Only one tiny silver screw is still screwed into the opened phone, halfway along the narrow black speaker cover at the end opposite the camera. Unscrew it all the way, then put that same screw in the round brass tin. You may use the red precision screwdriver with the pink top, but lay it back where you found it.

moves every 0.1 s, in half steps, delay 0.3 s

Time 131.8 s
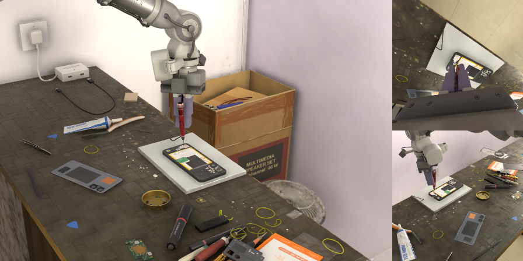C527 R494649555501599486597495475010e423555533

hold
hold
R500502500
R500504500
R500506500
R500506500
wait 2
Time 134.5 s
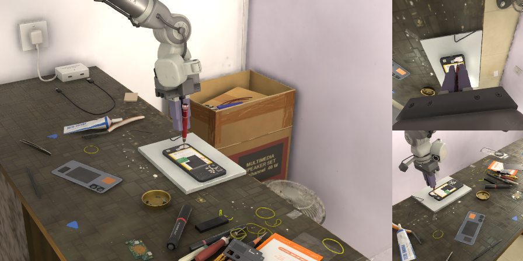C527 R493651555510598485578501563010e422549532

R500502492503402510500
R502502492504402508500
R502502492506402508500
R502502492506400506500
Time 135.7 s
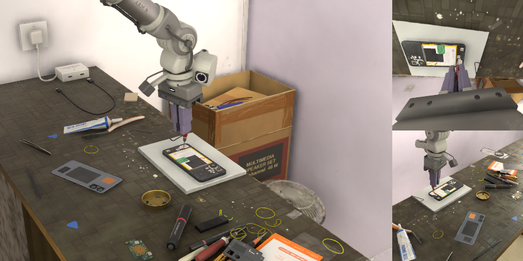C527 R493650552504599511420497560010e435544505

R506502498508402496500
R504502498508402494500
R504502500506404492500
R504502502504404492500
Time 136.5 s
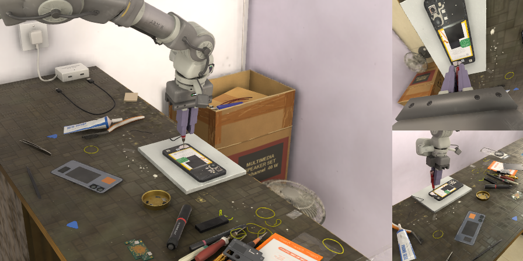C527 R495651551491598517415502447010e440556495

R500492502500452494500
R500486500500484498500
R500484498500536504500e501488486
R498490496500582508500
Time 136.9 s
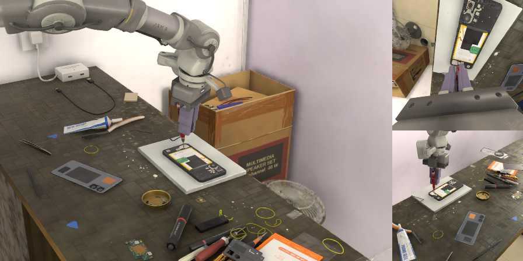C527 R495650552488599512455505411010e440561498

R496496496499612510500
R496498494499622510500
R496500496497624510500
R496500498494624508500
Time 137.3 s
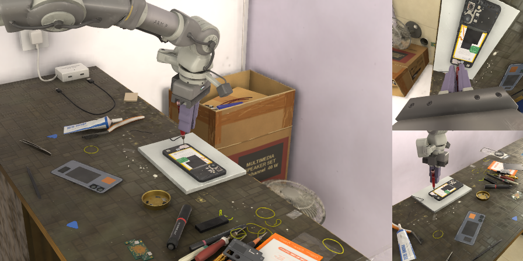C527 R495649552489599513445504417010e440559497

R494498500492624508500
R494498502490624507500
R494498502490626505500
R494498504488626503500
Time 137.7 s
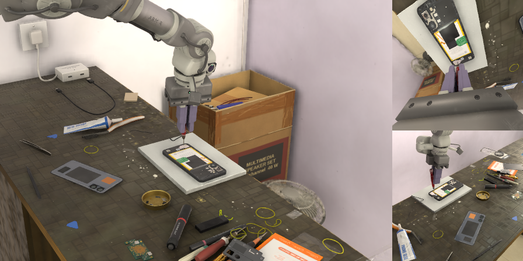C527 R495649551494598517403498476010e439552495

R492498506488626499500e470464564
R492498508488626497500
R494498508490628495500
R496498508490628495500
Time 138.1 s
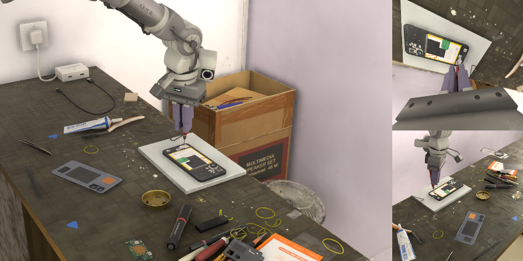C527 R494649552502599513414495550010e435544502

R498498508492628492500
R499498510492626492500
R497500510493626490500
R498500508497626490500
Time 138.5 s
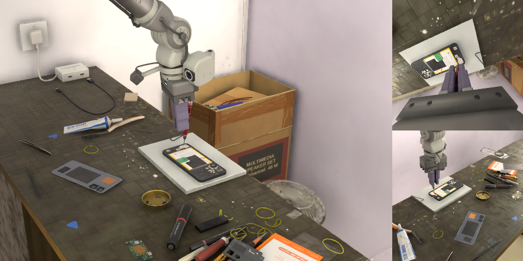C527 R493649553510599502474501596010e429540515

R500500506499624488500
R502500504501624490500
R504500504503624490500
R504500504506624492500
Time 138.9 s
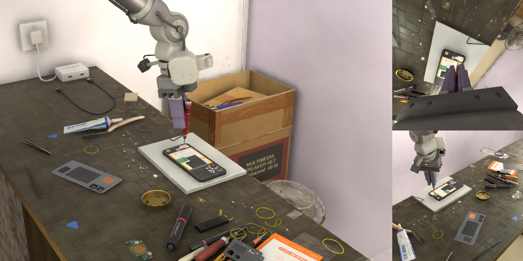C527 R492649555512599489549504587010e423544528

R504500500508624494500
R504498498508616496500
R504500498506582496500
R502500498504542498500
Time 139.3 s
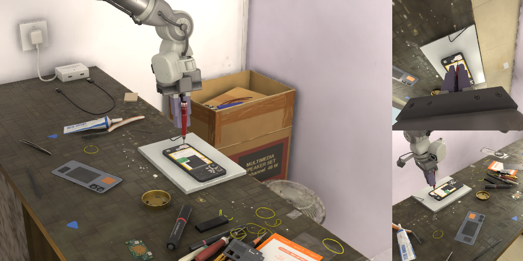C527 R493649555507598484595498530010e422551533

hold
hold
hold
hold
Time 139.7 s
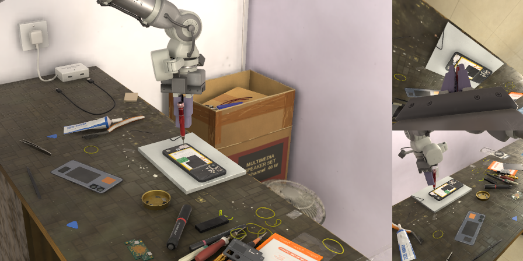C527 R494649555501599485597495476010e423555533

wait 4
R500502500
R500506500
R500506500
R500506500
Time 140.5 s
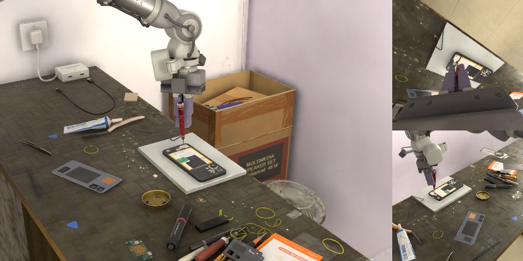C527 R494649555501599485597495475010e423555533

hold
hold
R500502500
hold
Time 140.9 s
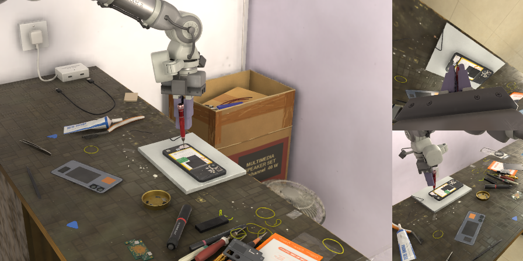C527 R494650555501599485597495475010e423556533

R500502500
hold
hold
R500498500
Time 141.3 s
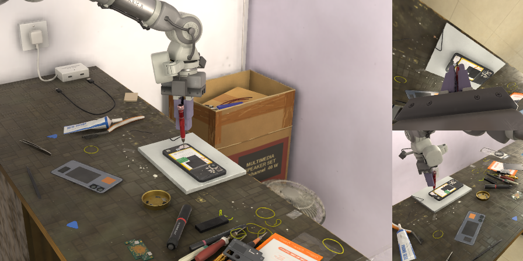C527 R494650555501599485597495475010e423557533

R500496500
hold
R498496498
R498500498
hold
R500502500
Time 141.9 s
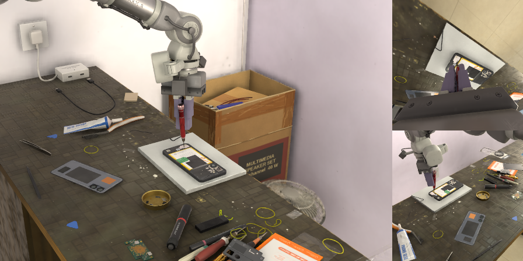C527 R494650555501599485597495475010e423556533

R500502500
hold
hold
R500502500
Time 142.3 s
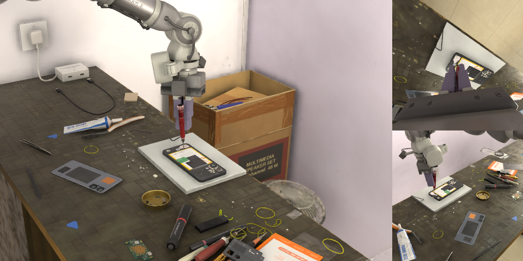C527 R494650555501599485597495475010e423556533

R500504500500496500500
R500504500498480500500
R498504500496458502500
R496504502494434502500
R496504500492416504500
R496502500492408506500
R496502498494404508500
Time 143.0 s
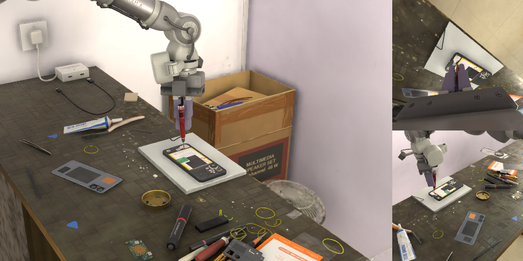C527 R494650555502599484599495486010e423556533

R496502496496404508500e507468484
R496502496496402508500
R498502496499402510500
R498502494499402510500
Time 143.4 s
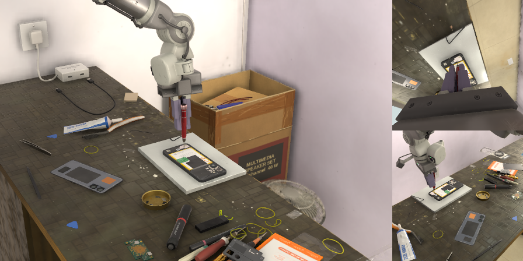C527 R493651555508598483593499538010e422552534

R500502494501402510500
R500502492502402508500
R500502492502402508500
R500502492504402508500
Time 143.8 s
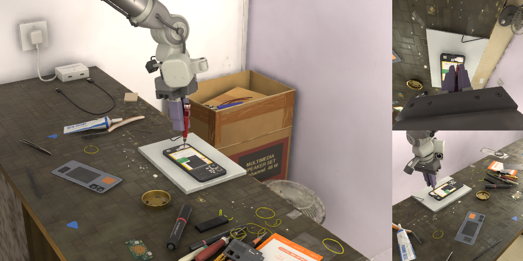C527 R493651555512599488555504583010e423546529

R502502492504400508500
R502502492506400508500
R504502492508400506500
R504502492508400504500
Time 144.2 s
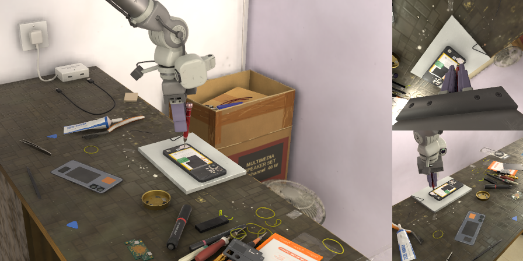C527 R493650554512599496499504600010e427542521

R504502492508400502500
R504502494508402502500
R506504494510402499500e528534436
R506504494510402499500
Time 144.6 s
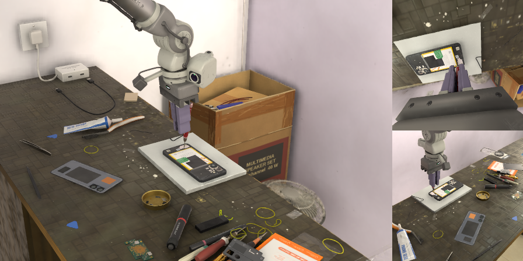C527 R493650552508599507441499581010e432542510

R506504496510402497500
R506504496508402496500
R504502498508404494500
R504502498506404494500
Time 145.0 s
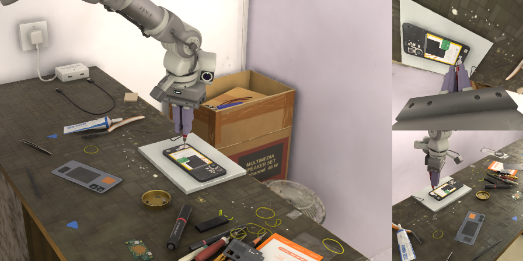C527 R494650552501599515406496533010e437547500

R504502500506404494500
R504502502504404492500
R502502502504404492500
R502502504501404490500
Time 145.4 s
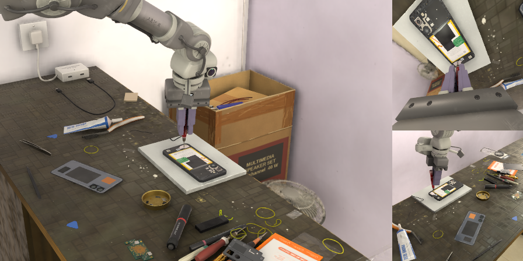C527 R495650551494598518403499474010e439553495

R502502504500412492500
R500500504500426492500
R500494502500452496500
R500486500500484498500
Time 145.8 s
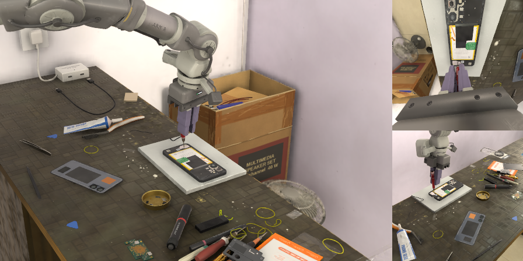C527 R495650552490598515434504425010e440559496

R500484498500536504500
R498490496500582508500
R498498494499612512500e499472476
R498498496499622512500
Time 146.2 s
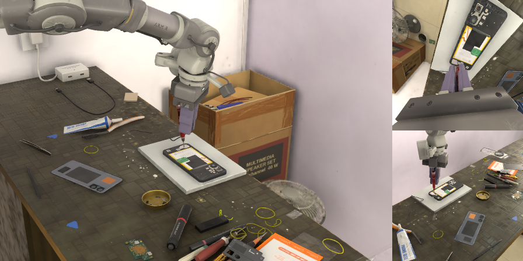C527 R496650552488599511463506407010e440561498

R496498496497624510500
R494498498494624508500
R494498500492624506500
R494498502490624507500
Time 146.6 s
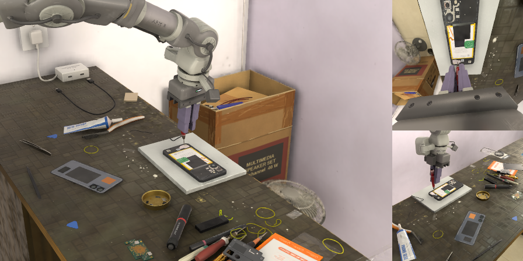C527 R495649551490598516418501442010e440556495

R494498504490624505500
R494498504488626503500
R494498506488626501500
R494498506488628499500
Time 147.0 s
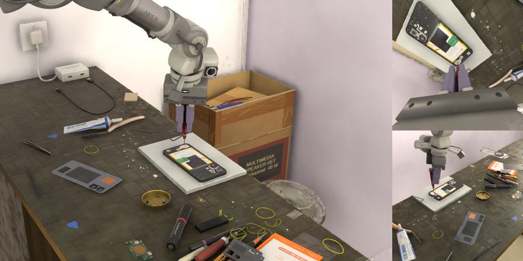C527 R494649551498599517401496514010e438548497

R494498508488628495500
R494498508490628493500e465494582
R497498510492626492500
R499500510493626490500
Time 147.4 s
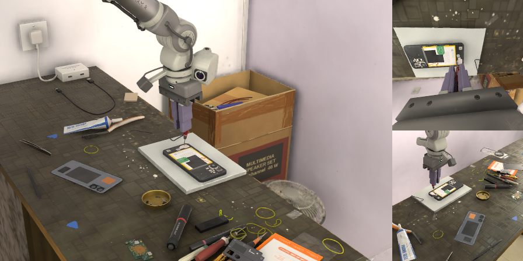C527 R493649552507599508439498579010e433542508

R498500508493626490500
R498498508495626490500
R500498506499624490500
R502500504501624490500
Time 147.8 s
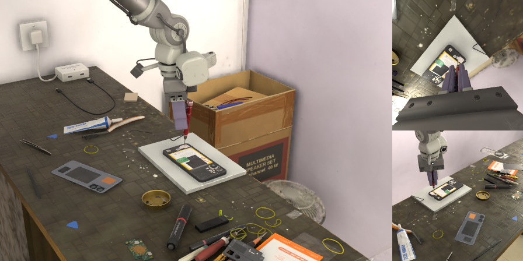C527 R493649554512599495512503599010e426541522

R502500504503624490500
R504500502506624492500
R504500500508624494500
R504500498508616494500
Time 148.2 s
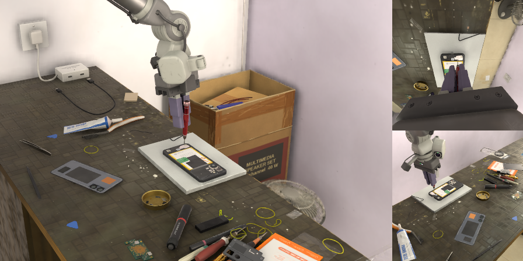C527 R493649555510598485578501563010e422547531

R504500500506582496500
hold
R500498500502512500500
hold
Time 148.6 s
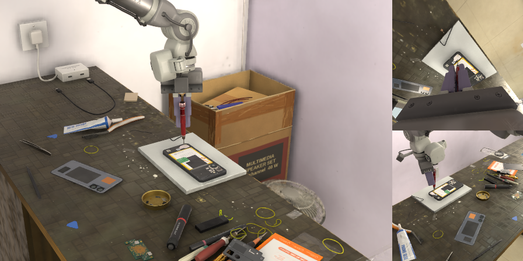C527 R494649555503599484600496493010e422554533

hold
R500500500
hold
hold
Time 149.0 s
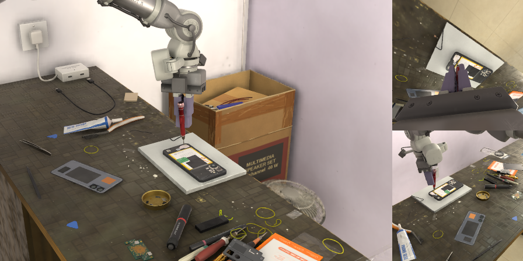C527 R494649555501599485597495475010e423556533

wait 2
R500502498
R500504498
R500506498
R500504500
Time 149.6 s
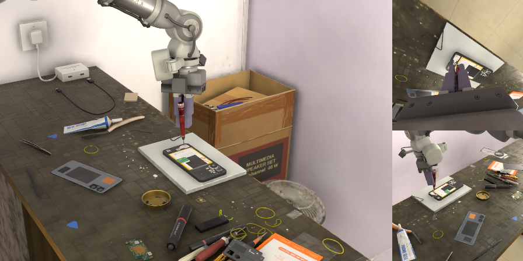C527 R494649555501599485597496475010e423556533

R500504500
hold
R498502500
R498502500
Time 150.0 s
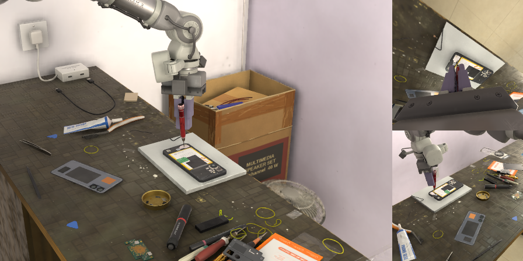C527 R494650555501599485597496475010e423556533

hold
hold
hold
R500502500
R500502500500496500500
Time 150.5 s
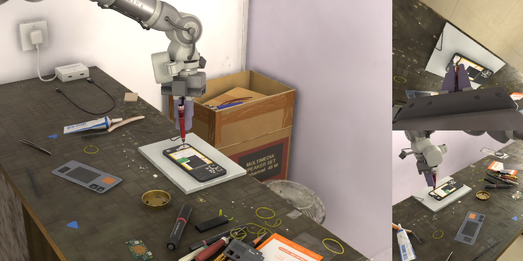C527 R494650555501599485597495475010e423557533

R498502500498480500500
R498502500496460502500
R496502502494434504500
R496502500492416504500
R496502500494406506500
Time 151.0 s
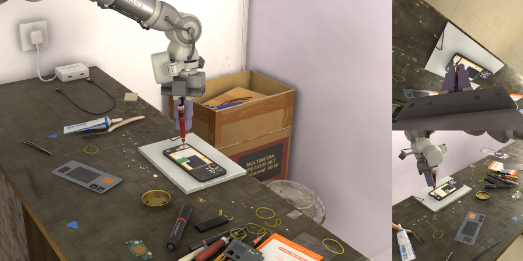C527 R494650555502599484598495482010e423557533

R496502498494404506500
R498502498494404508500e505470482
R498502496496402508500
R498502496499402510500
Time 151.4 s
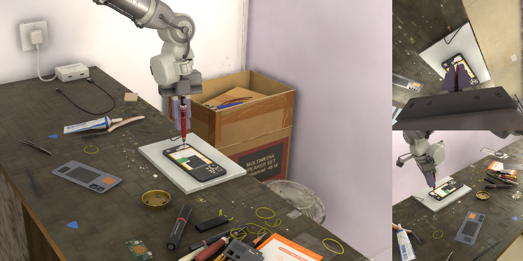C527 R493651555507598483595498531010e422553534

R498502494501402510500
R500502494501402510500
R500502494501402510500
R500502494503402510500
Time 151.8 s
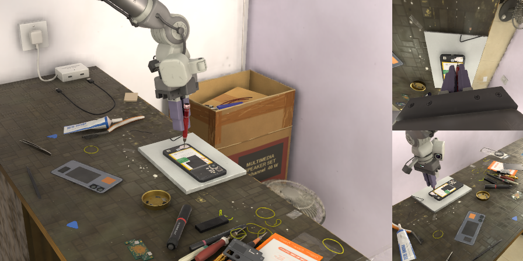C527 R493650555512598487562503579010e423547530

R502502492504402508500
R502502492506400506500
R502502492508400506500
R504502492508400506500
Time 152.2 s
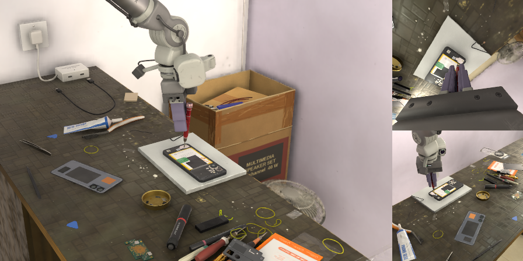C527 R493650554512599495506505600010e426543523

R504502492508400504500
R504502494508400502500
R504502494510400501500
R506502494510400499500
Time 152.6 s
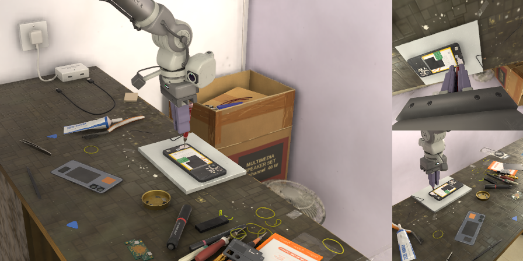C527 R493650553508599505448500585010e431542512

R506504494510402499500
R506504496510402497500
R506502496508402496500
R504502498508402494500
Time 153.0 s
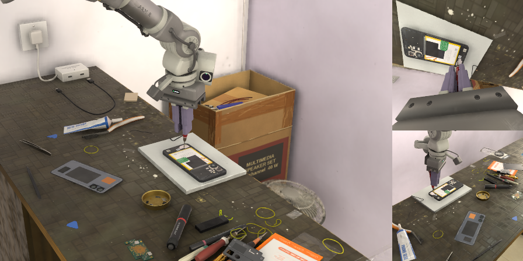C527 R494650552502599514408496540010e436545502

R504502498506404494500
R504502500506404494500
R504502502504404492500
R504502502504404492500
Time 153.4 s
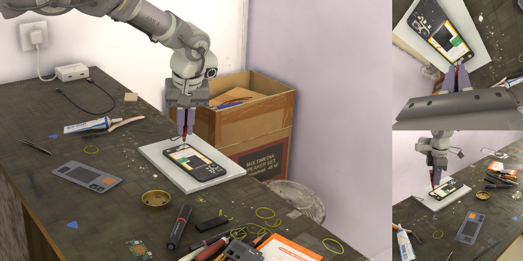C527 R495650551495598518402498481010e439552496

R502502502501404490500
R502502504502412492500
R500500504500426492500
R500492502500452496500
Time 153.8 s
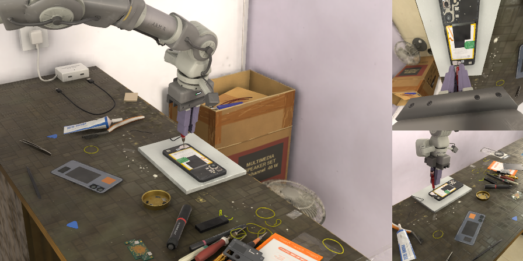C527 R495650552489598515429503430010e440558495

R500486500
R500484500
R500488500
hold
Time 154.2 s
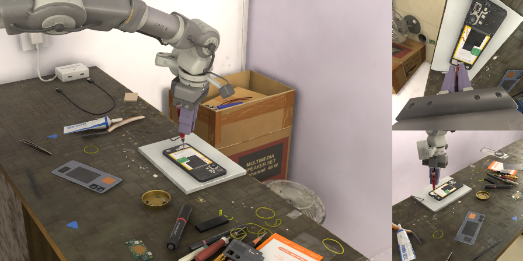C527 R495650552488599511463506407010e440561498

hold
hold
hold
hold
hold
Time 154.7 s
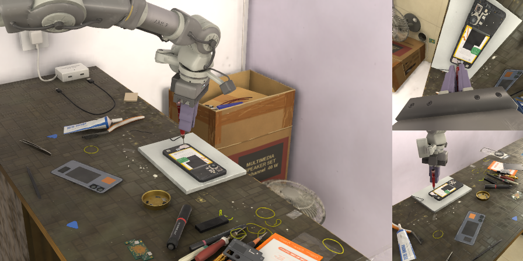C527 R495648552488599511464506407010e439560498

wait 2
R498486496498502498500e501490488
R496472492496508496500e501472482
R487456477487534491500e493426474
R476450457479564483500
R464454438470596472500
R458464424470614464500
R455478418473622455500
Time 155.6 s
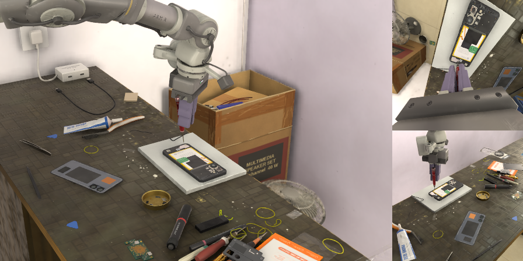C527 R495645551491599509458504409010e439555495

R453488413479624447500
R453500413483622441500
R455510412488622435500
R457524414494618428500e420490643
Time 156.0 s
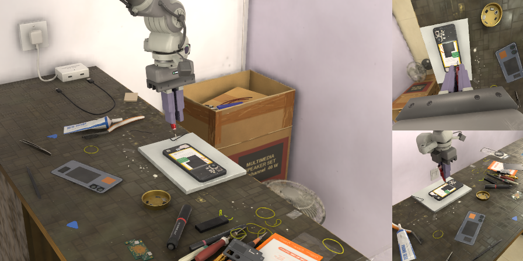C527 R488638539511599491413505451010e431531498

R459532418498612422500e419528657
R462542432501606416500e417568669
R471546446505596414500
R482542463504570430500
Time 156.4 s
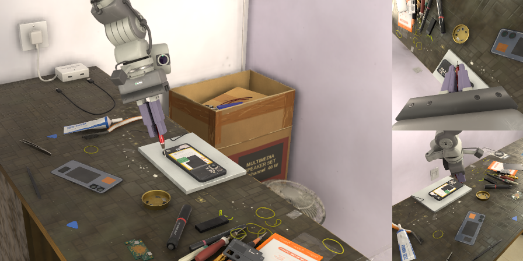C527 R480640523532589468410539520010e418520517

R489534477501544452500
R495520488501520476500
hold
hold
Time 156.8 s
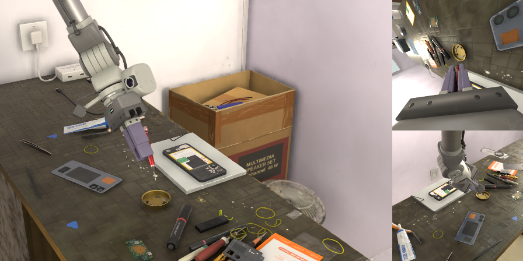C527 R475648512545572447462569562010e404533544

hold
R498500502500500500500
hold
hold
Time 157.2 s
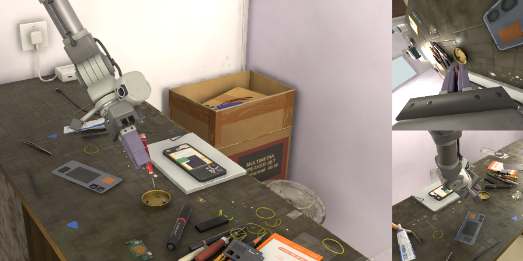C527 R474650511548567443475572565010e401539549

R500500500
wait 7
R502502494
R503508490
R505514484
R505518482
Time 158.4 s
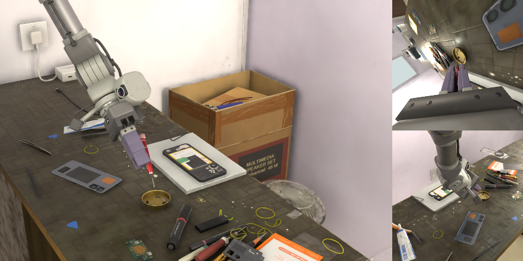C527 R474651511548567443476572565010e401540549

R505520482
R505522484
R503522490
R502518494
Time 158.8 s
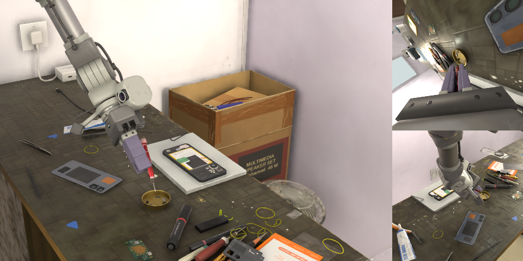C527 R475653509548567443476572565010e402542549

R500512498
R498506502
R498504502
hold
